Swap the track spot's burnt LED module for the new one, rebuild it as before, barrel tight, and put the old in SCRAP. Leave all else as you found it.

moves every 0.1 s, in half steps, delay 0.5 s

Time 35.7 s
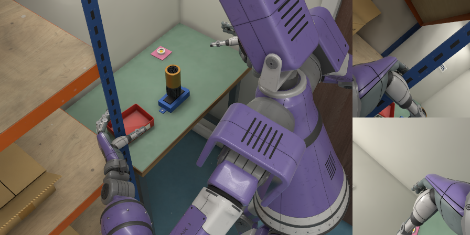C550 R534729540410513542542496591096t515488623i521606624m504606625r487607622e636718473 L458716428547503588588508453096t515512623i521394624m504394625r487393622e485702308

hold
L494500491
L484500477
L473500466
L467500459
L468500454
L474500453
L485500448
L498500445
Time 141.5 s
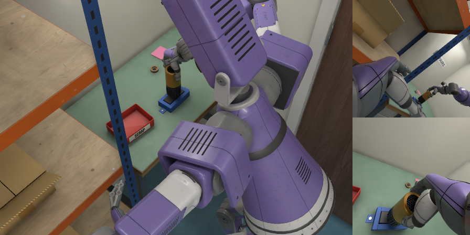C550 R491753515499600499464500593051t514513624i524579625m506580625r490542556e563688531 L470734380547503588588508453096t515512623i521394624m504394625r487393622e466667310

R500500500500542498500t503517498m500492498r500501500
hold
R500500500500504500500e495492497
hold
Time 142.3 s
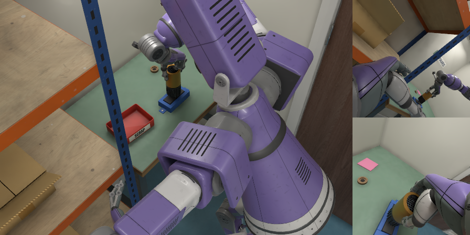C550 R491753515500600500569500572051t514513624i524579625m506580625r490543556e536682526 L470734380547503588588508453096t515512623i521394624m504394625r487393622e466667310

Rt500499500i500501500m500501500
Rt500499500i500502500m500502500
Rt500498500i500502500m500502500
Rt500496500i500505500m500504500
Rt501495500i500506500m500505500r500498504
Rr500497506
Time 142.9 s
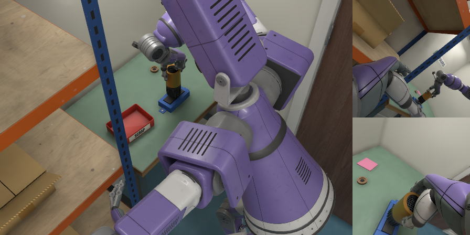C550 R491753515500600500569500572055t514511625i524580626m506581625r490543556e536681526 L470734380547503588588508453096t515512623i521394624m504394625r487393622e466667310

Rr500497507
Rr500499505
Rr500500504
R500498500500498500500e500488498
R500498500500482500500e501478498
R500500500500460500500
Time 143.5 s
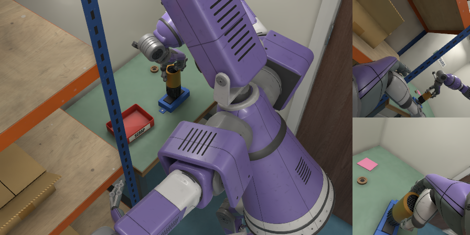C550 R491753515500600500569500572065t515507625i524587626m506586625r490541560e536681526 L470734380547503588588508453096t515512623i521394624m504394625r487393622e466667310

R500502500500432500500
R500498500500406500500
R502500500500392500500
R500500500500390500500
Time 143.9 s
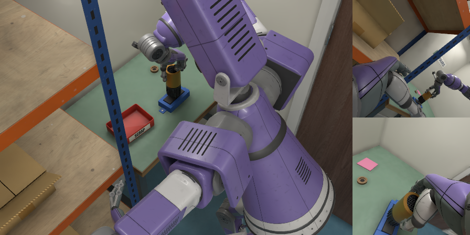C550 R491753515500600500569500572067t515506625i524587626m506587625r490540565e536680526 L470734380547503588588508453096t515512623i521394624m504394625r487393622e466667310

R500500500498390500500e619530513
R500500500498390500500
R502500501500390502500
R502502500500390502500e624536485
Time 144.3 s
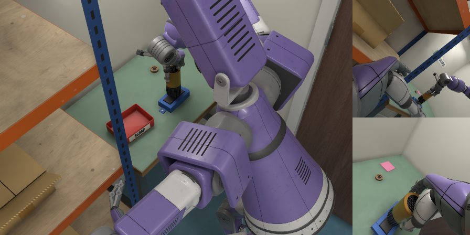C550 R490753515500600500530500595067t515506625i524587626m506587625r490540566e542678527 L470734380547503588588508453096t515512623i521394624m504394625r487393622e466667310

R500500502500398500500
R500500502498406500500
R499498502498414500500
R499500502499418502500
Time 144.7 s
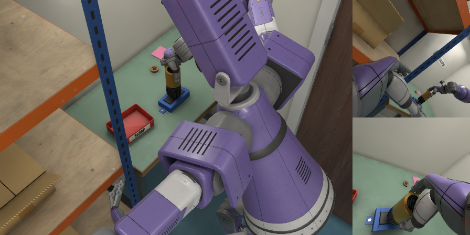C550 R490753515501600499453501588067t515506625i524587626m506587625r490540566e564682530 L470734380547503588588508453096t515512623i521394624m504394625r487393622e467667309

R499498504499420502500
R501500504498420500500
R499500502500418500500
R498500500500416500500
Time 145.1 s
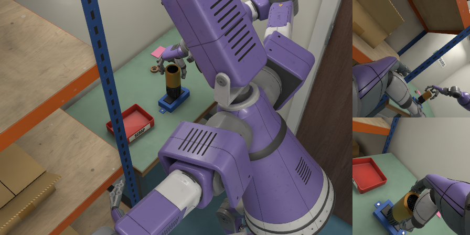C550 R491753515501600501405501532067t515506625i524587626m506587625r490540566e584688527 L470734380547503588588508453096t515512623i521394624m504394625r487393622e466667310

R500498498500408500500
R500500498500398500500
R500500498498392500500e408492513
R498500499498388500500
